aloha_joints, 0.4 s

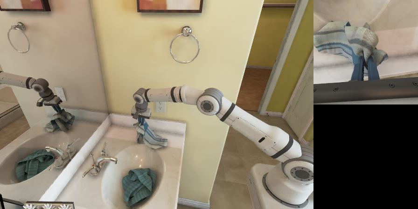R joints 18 61 46 -10 64 -105, 779 -278 1046, 10 -20 -97, 99 1 10, 8. Torso joints 604. Camera 499 548 1694, 18 -84 -51, -98 -21 0
[0.322, 1.064, 0.802, -0.180, 1.114, -1.828, 0.07, 0.604]

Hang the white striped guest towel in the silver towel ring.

[0.327, 1.172, 0.712, -0.165, 1.036, -1.819, 0.04, 0.604]
